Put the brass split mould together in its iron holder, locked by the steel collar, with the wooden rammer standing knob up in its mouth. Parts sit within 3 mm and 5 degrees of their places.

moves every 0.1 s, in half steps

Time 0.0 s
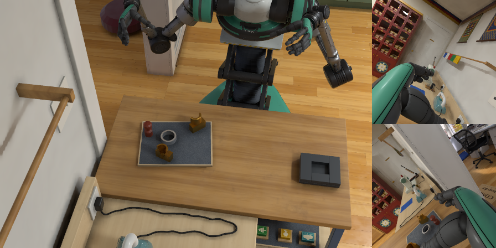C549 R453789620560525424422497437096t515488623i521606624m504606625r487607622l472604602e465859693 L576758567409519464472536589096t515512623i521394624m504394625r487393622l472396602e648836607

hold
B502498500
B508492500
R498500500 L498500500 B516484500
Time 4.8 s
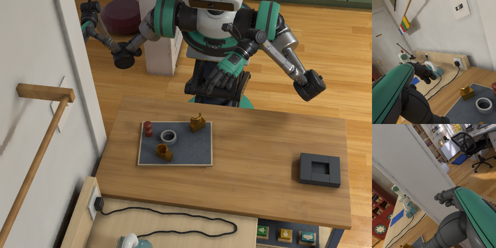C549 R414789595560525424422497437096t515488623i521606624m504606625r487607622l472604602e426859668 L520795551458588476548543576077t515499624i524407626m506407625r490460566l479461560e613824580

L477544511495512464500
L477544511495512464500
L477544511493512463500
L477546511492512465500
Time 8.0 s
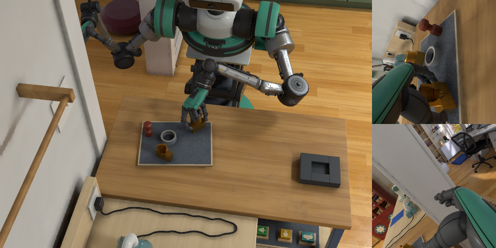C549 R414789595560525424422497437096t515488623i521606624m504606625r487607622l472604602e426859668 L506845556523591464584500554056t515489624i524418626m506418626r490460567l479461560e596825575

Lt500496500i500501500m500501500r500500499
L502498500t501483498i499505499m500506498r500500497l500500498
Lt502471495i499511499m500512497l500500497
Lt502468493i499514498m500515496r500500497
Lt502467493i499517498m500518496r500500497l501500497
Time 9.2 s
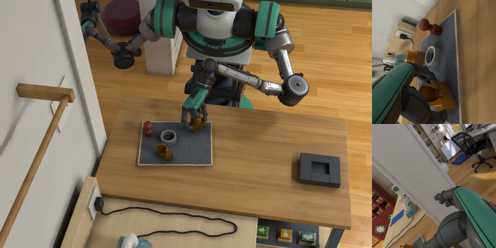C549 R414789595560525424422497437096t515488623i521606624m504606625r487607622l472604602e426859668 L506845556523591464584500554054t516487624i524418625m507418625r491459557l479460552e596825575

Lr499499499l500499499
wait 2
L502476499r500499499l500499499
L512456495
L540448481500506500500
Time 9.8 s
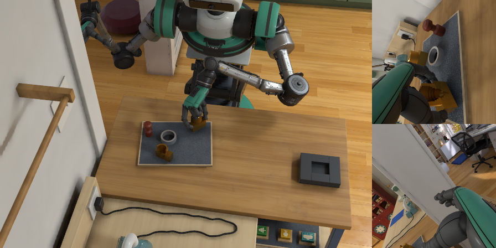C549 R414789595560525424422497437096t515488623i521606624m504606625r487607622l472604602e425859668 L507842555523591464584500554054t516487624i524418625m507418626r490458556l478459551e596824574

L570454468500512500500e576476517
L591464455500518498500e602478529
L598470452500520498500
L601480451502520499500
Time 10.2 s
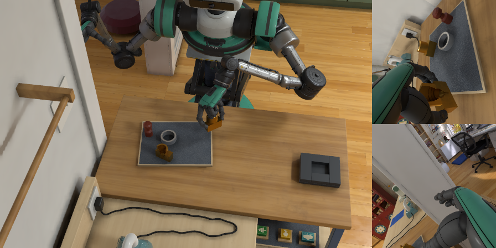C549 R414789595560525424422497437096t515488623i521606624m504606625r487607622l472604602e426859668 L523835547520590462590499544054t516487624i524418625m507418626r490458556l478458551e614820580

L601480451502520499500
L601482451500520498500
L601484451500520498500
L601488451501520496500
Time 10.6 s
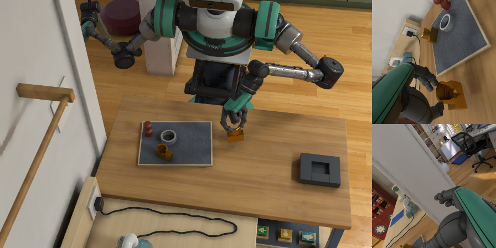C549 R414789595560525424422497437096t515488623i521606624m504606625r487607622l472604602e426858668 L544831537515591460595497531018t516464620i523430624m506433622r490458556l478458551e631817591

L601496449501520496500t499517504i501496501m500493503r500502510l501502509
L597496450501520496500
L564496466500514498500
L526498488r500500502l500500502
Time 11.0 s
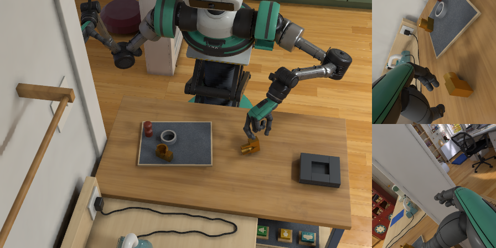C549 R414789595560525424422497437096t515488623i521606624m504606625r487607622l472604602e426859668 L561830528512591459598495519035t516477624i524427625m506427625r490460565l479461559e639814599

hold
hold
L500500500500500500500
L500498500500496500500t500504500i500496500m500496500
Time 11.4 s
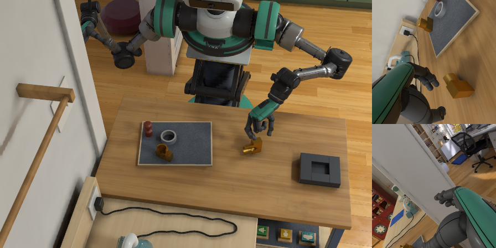C549 R414789595560525424422497437096t515488623i521606624m504606625r487607622l472604602e426859668 L562831527511591459598495517040t515481624i524426625m506426625r490460566l479461560e639814599

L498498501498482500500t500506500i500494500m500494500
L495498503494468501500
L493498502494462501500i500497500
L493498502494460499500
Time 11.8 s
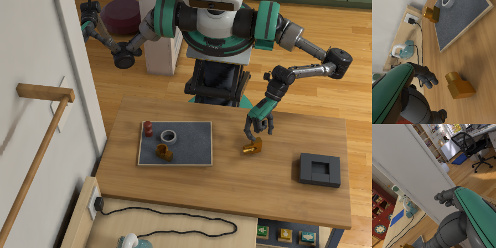C549 R414789595560525424422497437096t515488623i521606624m504606625r487607622l472604602e426859668 L562830527519589459593496535051t515486624i524420625m506420625r490460566l479461560e639814599

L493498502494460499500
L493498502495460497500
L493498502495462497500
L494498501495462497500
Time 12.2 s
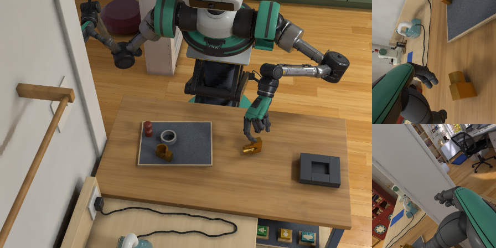C549 R414789595560525424422497437096t515488623i521606624m504606625r487607622l472604602e426859668 L561830528531587463580497560052t515487624i524420625m506420625r490460566l479461560e635815594

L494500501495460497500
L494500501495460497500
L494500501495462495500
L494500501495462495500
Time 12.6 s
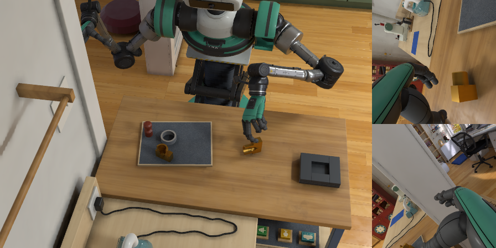C549 R414789595560525424422497437096t515488623i521606624m504606625r487607622l472604602e426859668 L560830528543585470560498580052t515487624i524420625m506420625r490460566l479461560e629817588

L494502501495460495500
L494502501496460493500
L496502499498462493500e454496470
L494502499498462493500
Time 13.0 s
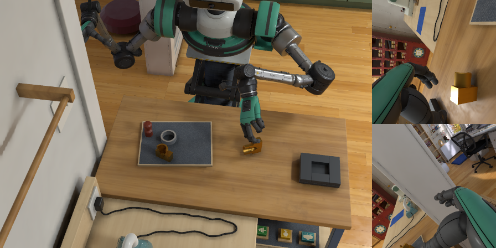C549 R414789595560525424422497437096t515488623i521606624m504606625r487607622l472604602e426859668 L559830528553583481536498593052t515487624i524420625m506420625r490460566l479461560e619817582

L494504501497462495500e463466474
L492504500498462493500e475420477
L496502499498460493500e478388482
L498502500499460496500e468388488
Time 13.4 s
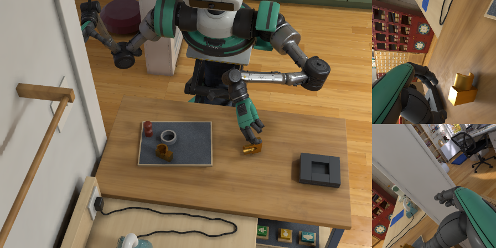C549 R414789595560525424422497437096t515488623i521606624m504606625r487607622l472604602e426858668 L558831528560580495509499600052t515487624i524420625m506420625r490460566l479461560e613804577

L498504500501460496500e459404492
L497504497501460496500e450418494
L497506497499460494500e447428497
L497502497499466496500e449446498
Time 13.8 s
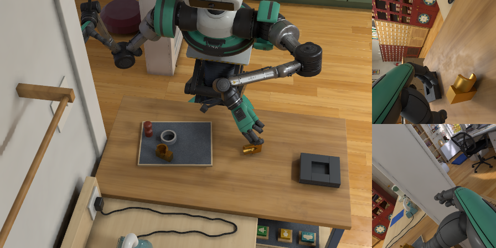C549 R414789595560525424422497437096t515488623i521606624m504606625r487607622l472604602e426859668 L558832529562577513480499598052t515487624i524420625m506420625r490460566l479461560e603786576

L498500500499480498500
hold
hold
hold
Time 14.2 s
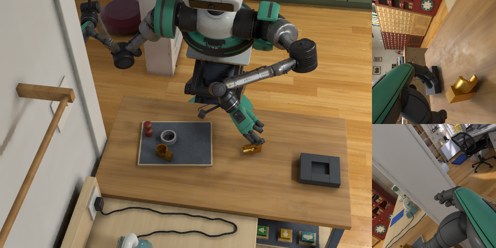C549 R414789595560525424422497437096t515488623i521606624m504606625r487607622l472604602e425859668 L558832529562577518471500596052t515487624i524420625m506420625r490460566l479461560e600783576

hold
L500508500t500499500i500501500m500501500e496492501
L500520500t500496500i500503500m500503500e492492500
L500528502t500495500i500502500m500502500e492492500
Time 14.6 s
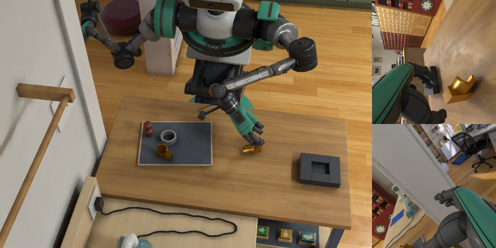C549 R414789595560525424422497437096t515488623i521606624m504606625r487607622l472604602e426859668 L558835529562577518472500596048t515485624i524422625m506422625r490460566l479461560e599782576

L500532500t501486499i499506500m500506499r500499498l500500498e492494500
L500530500t500497500i500504500m500504500r500499500l500501500e490492500
L500528500t500495500i500504500m500504500l500500499e490494500
L500524500t501486497i499509499m500509498r500500498l500500498e494500499
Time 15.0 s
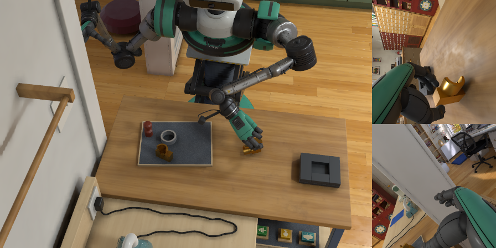C549 R414789595560525424422497437096t515488623i521606624m504606625r487607622l472604602e426859668 L558841529562577518472500596035t516477624i524427625m506427625r490459565l478461559e598781576

L500514500t499500500i500501500m500501500r500500501l500500501
L500508500t500490498i500506499m500506499r500500499l501500500
Lt499509502i501497501m500497502r500500502l501500502
Lt500507502m500498501
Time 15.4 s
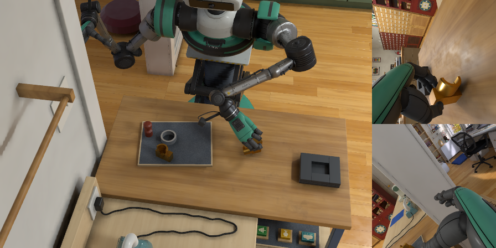C549 R414789595560525424422497437096t515488623i521606624m504606625r487607622l472604602e426859668 L558843529562577518472500596028t515474624i524430625m506430625r490459565l479461559e597781576

Lt500506502i500501501m500501501l500500501
Lt500501500i500508500m500509500
Li500513500m500512500
Lt500493499i500503499m500501499
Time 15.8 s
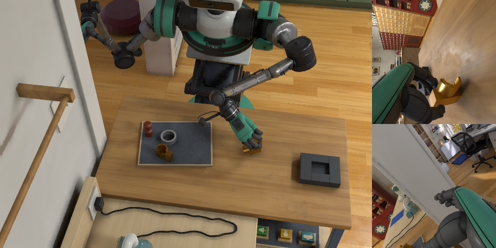C549 R414789595560525424422497437096t515488623i521606624m504606625r487607622l472604602e426859668 L558843529562577518472500596024t515477624i524438626m506438626r490459566l479461560e597781576

Lt501483496i499504497m500503497r500500498l500500498
Lt502472491i498508495m499507495r500500497l500500497
Lt504467487i497516494m499514493l501500497
L500498502t504470488r500500497l501499497
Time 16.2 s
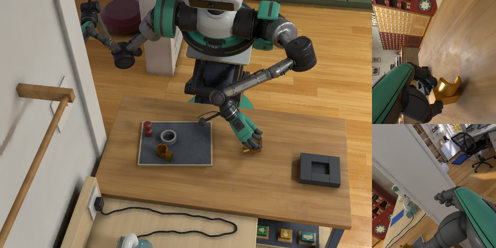C549 R414789595560525424422497437096t515488623i521606624m504606625r487607622l472604602e426859668 L558843529562577518472500596018t515469623i523436624m506436624r490459564l479461557e597781576

Li498517495m499515494r500500497
Li498517494m499515493l500500498
Lr500500497l500500498
L500496500t503470487l500500498
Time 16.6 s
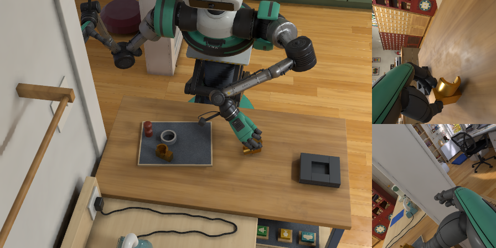C549 R414789595560525424422497437096t515488623i521606624m504606625r487607622l472604602e426859668 L558843529562577518472500596018t515469624i523436625m505436624r490460560l479460555e597781576

L502482500499496506500e507484506
Re500500500 L506468501496492516500r500499497l500499498e515470514
L509464504490488524500e529472517
L511474507489484528500e543490517
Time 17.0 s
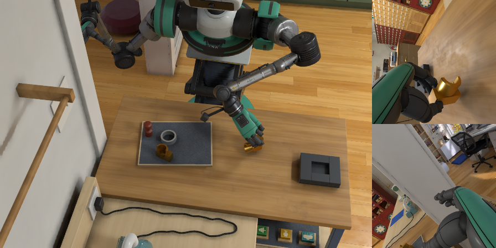C549 R414789595560525424422497437096t515488623i521606624m504606625r487607622l472604602e426859668 L559839529551584518466500594018t515469624i523436625m505436624r490459557l479459552e601778578

L510476502486482532500e550500516
L512486503486482534500m500514494r499499499l500499499e551506517
L511488505486482534500e551506519
L513490507484482531500e551506521
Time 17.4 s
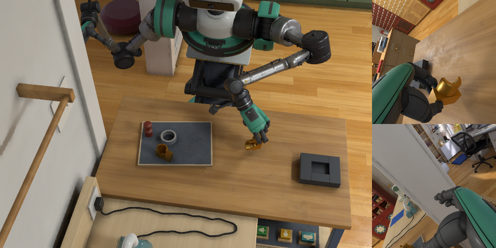C549 R414789595560525424422497437096t515488623i521606624m504606625r487607622l472604602e426859668 L560837530528595514454500589018t515469624i523436625m505436624r490458556l478458551e611778582

L513494507482482531500e549512520
L513496505482482531500e548512522
L513500505482482531500
L511498505480482530500
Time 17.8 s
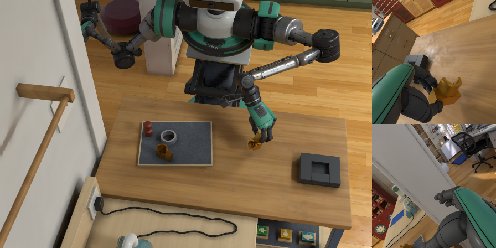C549 R414789595560525424422497437096t515488623i521606624m504606625r487607622l472604602e426858668 L562837530506600503443500582018t515469624i523436625m505436624r490458556l478458551e621781586

L510502509479482528500
L510504509477484527500
L510506509477484527500
L513506507477482527500
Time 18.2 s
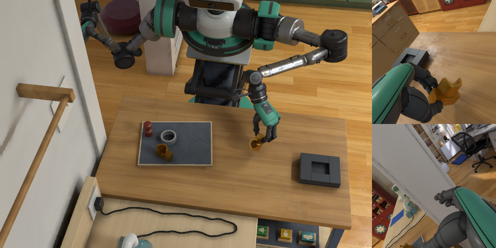C549 R414789595560525424422497437096t515488623i521606624m504606625r487607622l472604602e426859668 L563839531487598487433501574018t515469624i523436625m505436624r490458556l478458551e630785591

L512506509475482525500
L510508509475482525500
L510510509473482524500
L510510509473482524500
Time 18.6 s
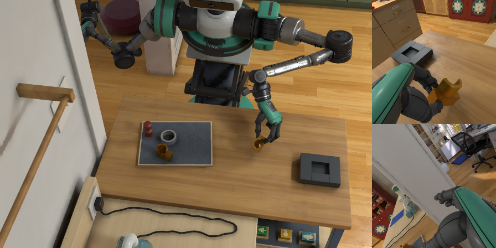C549 R414789595560525424422497437096t515488623i521606624m504606625r487607622l472604602e426858668 L565841532473590467424501565018t514469624i523436625m505436624r490458556l478458551e636791596

L510514511472484522500
L510516511472484522500
L508520508470482520500
L508520508470482520500
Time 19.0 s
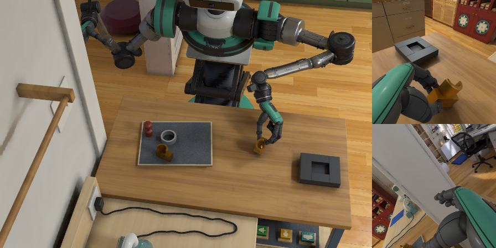C549 R414789595560525424422497437096t515488623i521606624m504606625r487607622l472604602e426858668 L566845532466577446416501555018t514469624i523436625m505436624r490458556l478458551e640796600

L508522508470482520500
L508522508471484518500
L505516505481490512500
hold
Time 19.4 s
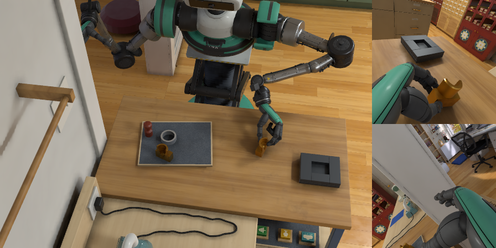C549 R414789595560525424422497437096t515488623i521606624m504606625r487607622l472604602e426858668 L567848533464563432412501547018t513469624i523437625m505436624r490458556l478458551e641800600

hold
hold
L501500502
L501504502
L503508505500498500500e500512500
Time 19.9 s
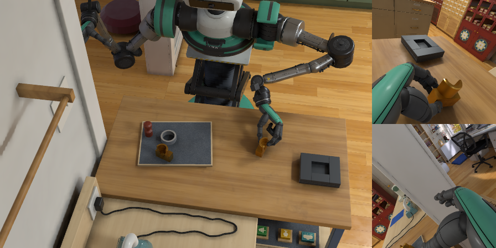C549 R414789595560525424422497437096t515488623i521606624m504606625r487607622l472604602e426859668 L567848533464563432412501547018t513469624i523437625m505436624r490458556l478458551e641801600

L503510505e500516500
L503510505e501514502
L501506502
L501506502500500498500t502484495i499508498m500508497
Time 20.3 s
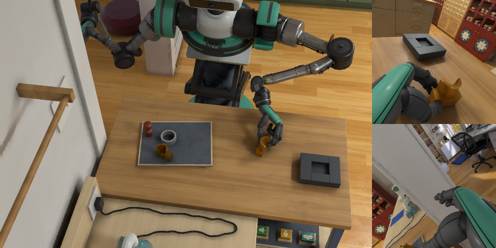C549 R414789595560525424422497437096t515488623i521606624m504606625r487607622l472604602e426858668 L568850534464563431411500546018t513469624i523437625m505436625r490458556l478458551e641803600

Lt500499500i500500501m500501500
L500504500t500501500i500499500m500499500
L500500500500500500500t499501500i500499500m500498500
Lt500501499i500498499m500498499
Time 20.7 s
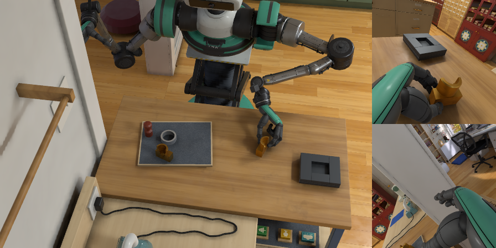C549 R414789595560525424422497437096t515488623i521606624m504606625r487607622l472604602e426859668 L568850534465563431411501546023t514472624i523435625m506434625r490458556l478458551e641803600

Lt500502500i500498500m500497500
L500498500t500510500i500491500m500492500r500500503l500501503
Lt501512501i500489501m500490501r500501504
Li501492500r500502508l501502506
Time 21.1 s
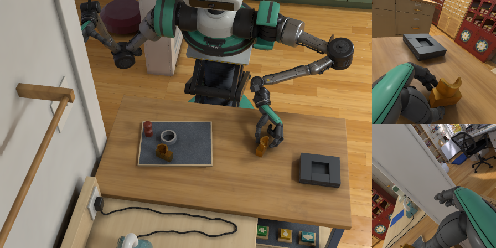C549 R414789595560525424422497437096t515488623i521606624m504606625r487607622l472604602e426858668 L568850534465563431411501546042t514481624i523425626m506425625r490459559l478459554e641803600

Lt501504500m501496500l500501503
Ll500500503
L500492500t501502500i500497500m500497500r500500502l500500502
L500474500t500508500i500491500m500492500r500500502
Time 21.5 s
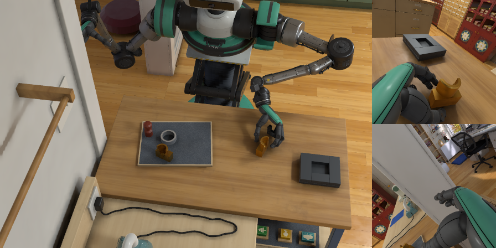C549 R414789595560525424422497437096t515488623i521606624m504606625r487607622l472604602e426858668 L568849534465563431411501546048t515484624i524422625m506421625r490460565l478460558e641803600

L500454500t500513500i500486500m500487500
L500440502t500513500i500487500m500487500l501500501
L501442502502506500500m500492500
L502458499504520499500
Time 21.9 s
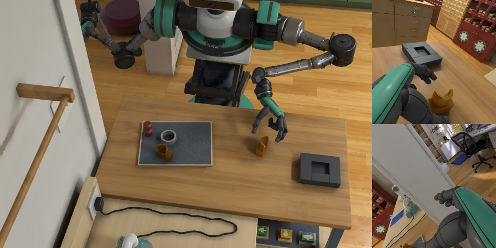C549 R414789595560525424422497437096t515488623i521606624m504606625r487607622l472604602e426858668 L568838534463564433413501549076t515498624i524408625m506408625r490460566l479460559e643801603

L503476497507532496500l500501501
L505484497508538494500
L505488497508538494500
L503488497506540493500
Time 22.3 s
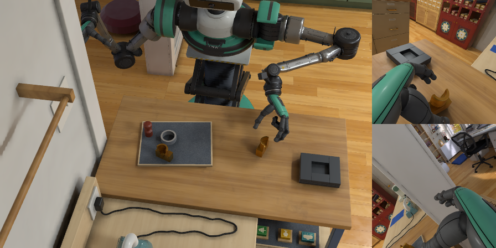C549 R414789595560525424422497437096t515488623i521606624m504606625r487607622l472604602e426858668 L568836534450569448428501570077t515499624i524407625m506407625r490460566l478461560e649802614

L503490497506540493500
L503488497506538491500
L503488497506538491500
L501490496504538491500
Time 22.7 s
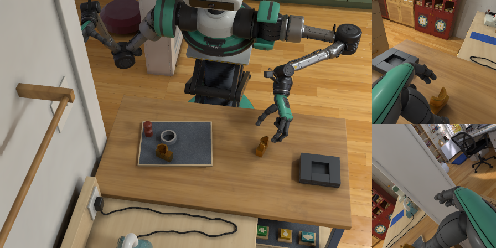C549 R414789595560525424422497437096t515488623i521606624m504606625r487607622l472604602e426858668 L568834534442574466450501587077t515499624i524407625m506407625r490460566l478461560e652804622

L501490496504538491500
L501490496504538491500
L501488494502538490500
L501488496502538490500
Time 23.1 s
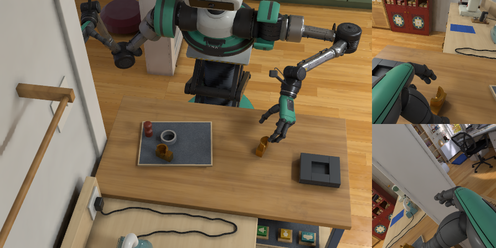C549 R414789595560525424422497437096t515488623i521606624m504606625r487607622l472604602e426858668 L568832534441579484475501597077t515499624i524407625m506407625r490460566l478461560e653804624

L501488496500540490500
L499490496500540490500
L499490496501538488500
L497490495499538487500
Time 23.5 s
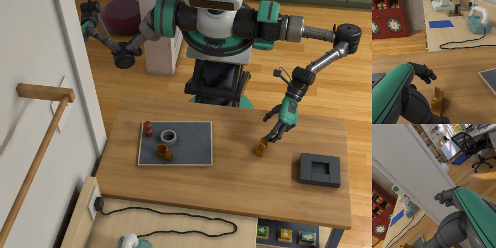C549 R414789595560525424422497437096t515488623i521606624m504606625r487607622l472604602e426858668 L568830533445583501503500600077t515499624i524407625m506407625r490460566l478461560e652803621

L497490495499538489500
L497492495499538489500
L498492493497538489500
L496492493497538489500
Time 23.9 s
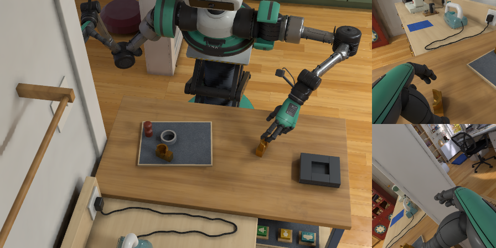C549 R414789595560525424422497437096t515488623i521606624m504606625r487607622l472604602e426858668 L568829533452587513526500596077t515499624i524407625m506407625r490460566l478461560e650801616

L496498493497538489500e485486468
L495504495496536491500
L497508495496530493500
L499508498497518495500
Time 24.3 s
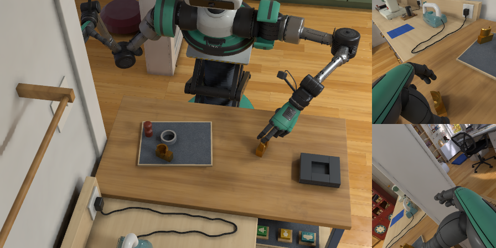C549 R414789595560525424422497437096t515488623i521606624m504606625r487607622l472604602e427858668 L567830532462590521550500587077t515499624i524407625m506407625r490460566l478461560e647799610

hold
hold
hold
hold
hold
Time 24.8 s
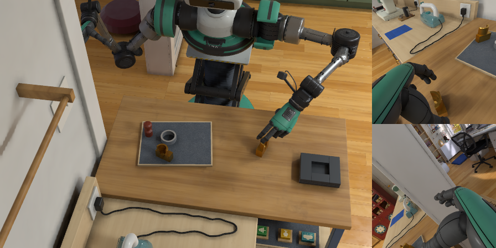C549 R414789595560525424422497437096t515488623i521606624m504606625r487607622l472604602e426858668 L567830532464590522552500585077t515499624i524407625m506407625r490460566l478461560e647799609

L502500500
hold
hold
hold
L497510495
